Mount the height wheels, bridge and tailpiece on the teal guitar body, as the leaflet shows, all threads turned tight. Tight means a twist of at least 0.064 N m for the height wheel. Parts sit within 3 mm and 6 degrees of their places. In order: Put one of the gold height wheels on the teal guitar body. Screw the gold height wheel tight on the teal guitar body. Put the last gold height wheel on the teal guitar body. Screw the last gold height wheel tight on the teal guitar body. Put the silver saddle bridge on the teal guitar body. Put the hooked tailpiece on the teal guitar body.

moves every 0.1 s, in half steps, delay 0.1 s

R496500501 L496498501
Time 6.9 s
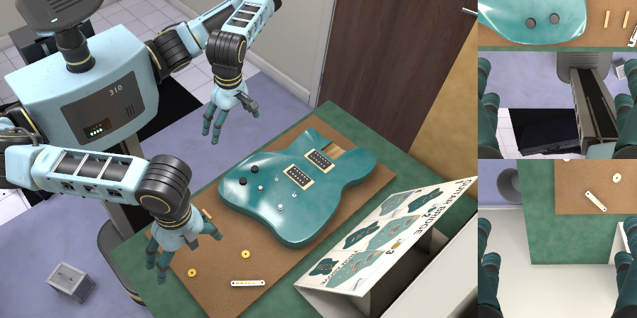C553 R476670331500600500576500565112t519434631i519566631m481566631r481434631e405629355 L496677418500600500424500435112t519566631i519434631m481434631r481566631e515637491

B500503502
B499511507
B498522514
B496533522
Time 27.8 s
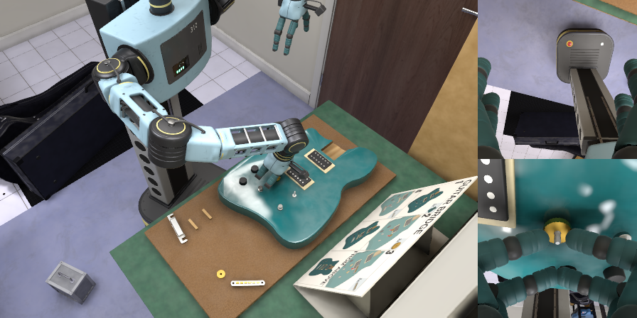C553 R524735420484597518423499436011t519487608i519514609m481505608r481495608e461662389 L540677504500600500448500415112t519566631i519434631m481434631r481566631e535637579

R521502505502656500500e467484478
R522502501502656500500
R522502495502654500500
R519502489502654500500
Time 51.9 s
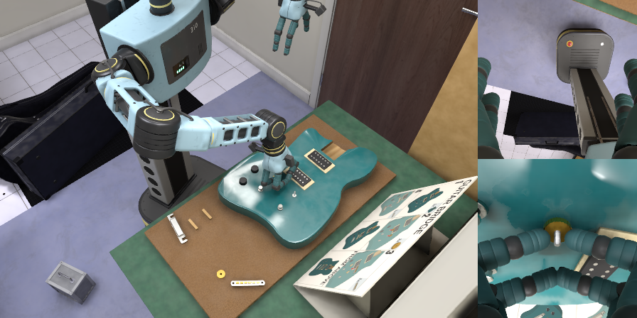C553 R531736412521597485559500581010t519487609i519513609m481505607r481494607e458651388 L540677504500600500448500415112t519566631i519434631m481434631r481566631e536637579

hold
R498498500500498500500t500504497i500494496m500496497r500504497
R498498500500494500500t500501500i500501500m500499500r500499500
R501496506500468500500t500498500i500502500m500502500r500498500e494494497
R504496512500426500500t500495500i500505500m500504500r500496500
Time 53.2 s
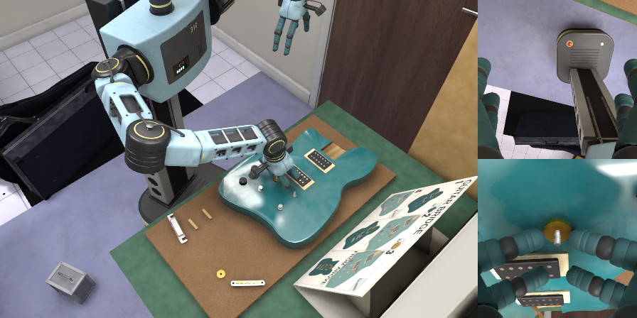C553 R531736419517597519425500566016t519484609i519516608m481516609r481484608e453660384 L540677504500600500448500415112t519566631i519434631m481434631r481566631e536637579

R477498507500348500500e533518518
R476498503500350500500
R475498497502350500500
R475500493502350500500
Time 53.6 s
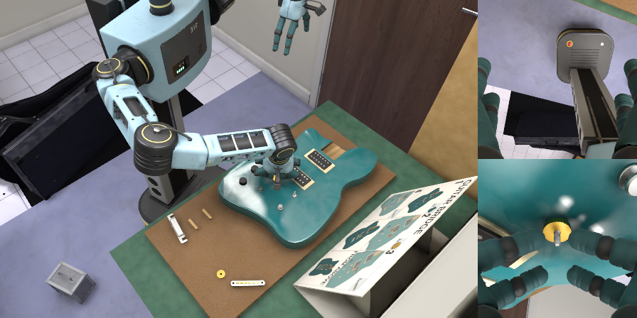C553 R527735421497597525401500487016t519484609i519516608m481516609r481484609e458662387 L540677504500600500448500415112t519566631i519434631m481434631r481566631e536637579

R478500489500350500500
R482500486500350500500
R485498482500350500500
R489498479500350500500e527494522
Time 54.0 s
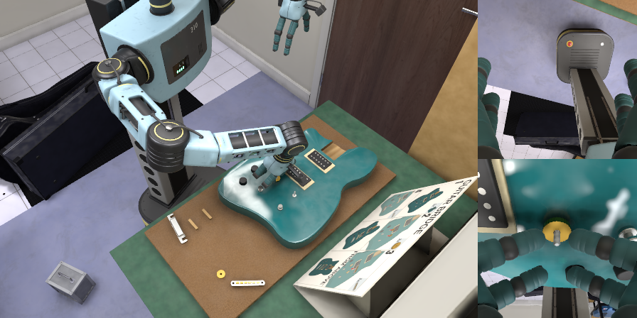C553 R523736418479597514444500417016t519484609i519516608m481516609r481484609e463664391 L540677504500600500448500415112t519566631i519434631m481434631r481566631e535637579

R493498477500350500500e523488519
R499498476500350500500e518484516
R503498477500350500500
R509500481500350500500
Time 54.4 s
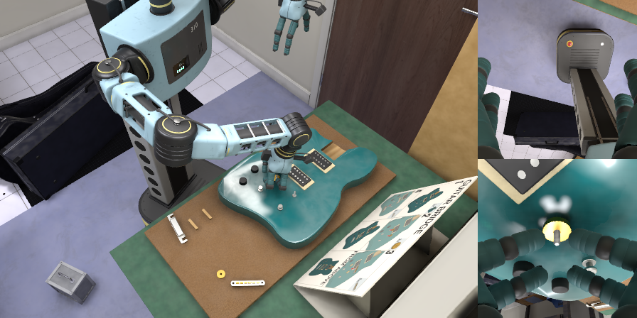C553 R522736414475597494526501403016t519484609i519516608m481516609r481484609e466662393 L540677504500600500448500415112t519566631i519434631m481434631r481566631e536636579

R514500482500350500500
R516500486500350500500
R517498490500350498500
R519498493500352498500
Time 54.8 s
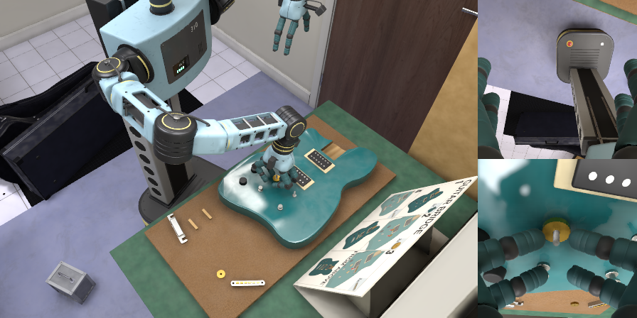C553 R525736411488597478590501456016t519484609i519516608m481516609r481484609e464660392 L540677504500600500448500415112t519566631i519434631m481434631r481566631e536636579

R518498498500362498500
R516500502498380500500e478490485
R511500505498412500500e484492490
R506500503500448500500
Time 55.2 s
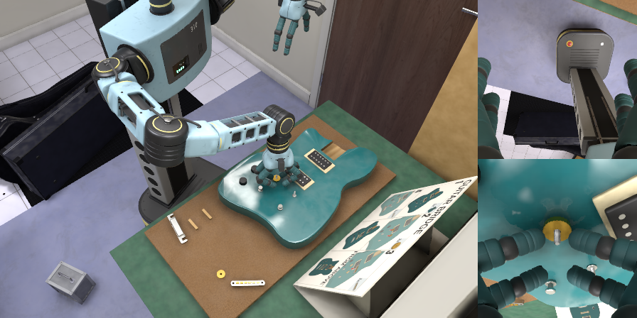C553 R529736411508597476595500530016t519484609i519516608m481516609r481484609e460658389 L540677504500600500448500415112t519566631i519434631m481434631r481566631e536637579

hold
hold
hold
hold
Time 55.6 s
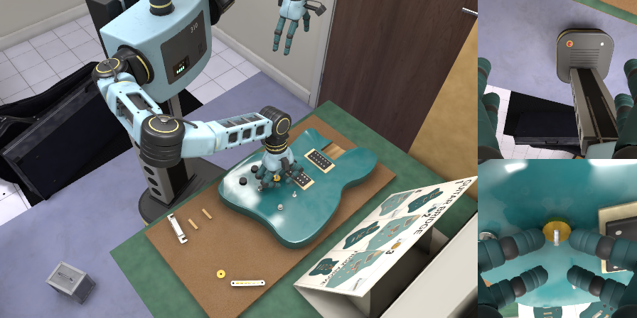C553 R530736411511597477590500545016t519484609i519516608m481516609r481484609e460658388 L540677504500600500448500415112t519566631i519434631m481434631r481566631e536637579

R496500501500504500500t500505500i500496501m500495500r500505500
R496500499498508500500
R496500499498510500500t500505500i500495500m500495500
R496500499500514500500t500500499i500499500m500495500r500505500
R494500499500534500500t500500499i500500499m500495500r500505500
